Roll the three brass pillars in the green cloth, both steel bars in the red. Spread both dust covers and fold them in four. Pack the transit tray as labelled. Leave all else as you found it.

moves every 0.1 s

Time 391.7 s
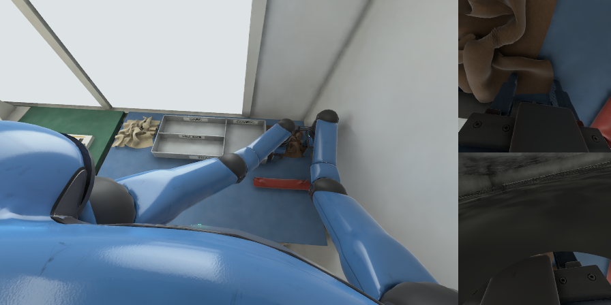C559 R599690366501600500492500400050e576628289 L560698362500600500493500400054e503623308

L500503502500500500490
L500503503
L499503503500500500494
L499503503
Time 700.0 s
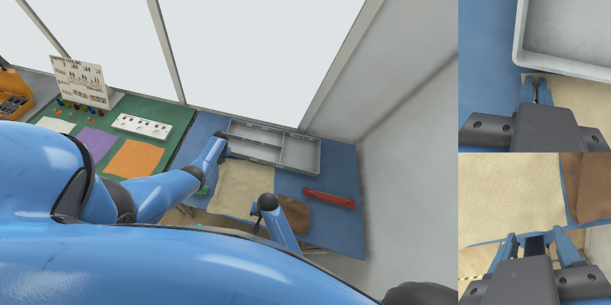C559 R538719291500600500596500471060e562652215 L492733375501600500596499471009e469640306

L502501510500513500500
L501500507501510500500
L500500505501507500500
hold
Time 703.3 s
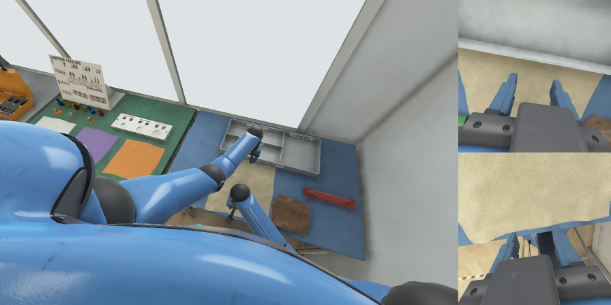C560 R512716298500600500596500471056e556653232 L531716367500600500596500471056e486635304

R500513500e500513500 L500513500e499514499
R500518500e500520500 L500519500e499520499
R500518500e500520500 L500518500e499520499
R500513500e500514500 L500513500e499515499
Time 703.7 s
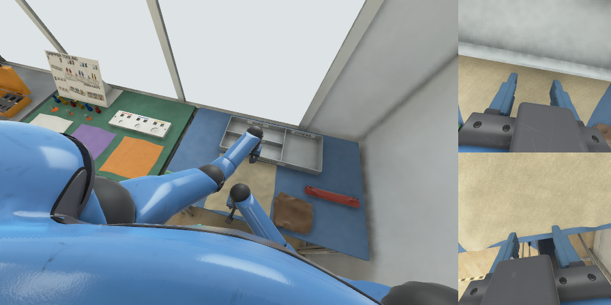C560 R512716298500600500596500471056e556653231 L531716366500600500596500471056e486635304

R500506500 L500506500
hold
hold
hold
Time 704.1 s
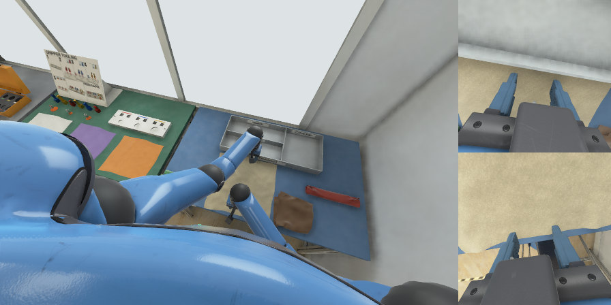C559 R512716299500600500596500471056e556653232 L531716367500600500596500471056e486636304

hold
R499502500 L499502501
R499504500 L499504502
R499507501 L498507502
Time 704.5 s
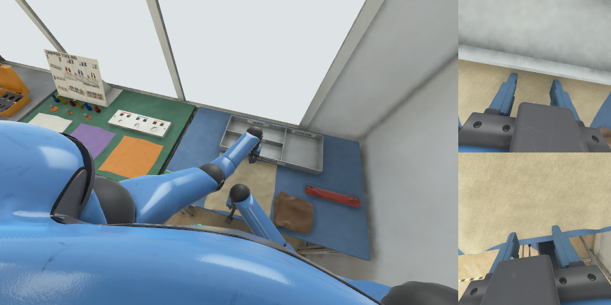C560 R512717299500600500596500471056e555653232 L530718367500600500596500471056e486635305

R499509501 L497509503
R499511501 L497510504
R498511501 L498510503
R499509501 L499510501
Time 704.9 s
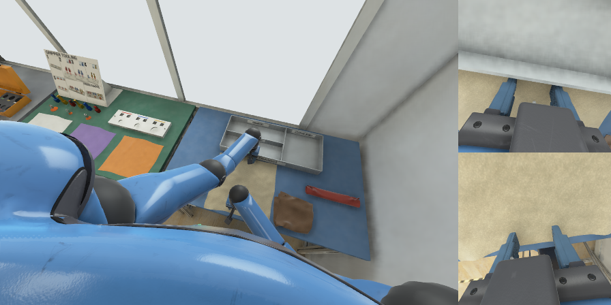C560 R511722299501600500596499471056e555653233 L529722368500600499596500471056e487633308

R500507501 L500508501
R500505500 L500505500
R500503499 L500503499
R500501500
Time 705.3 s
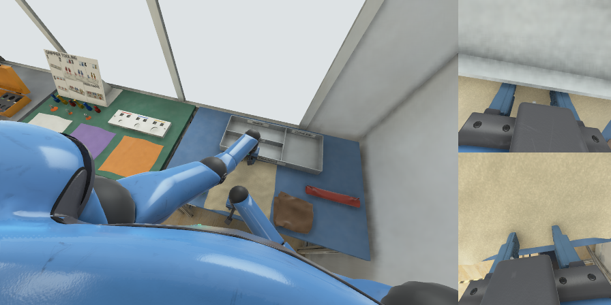C560 R511724299500600500596500471056e555653233 L529725368500600500596500471056e488631309

R500501500
hold
L500500500
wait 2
R500501500 L500501500
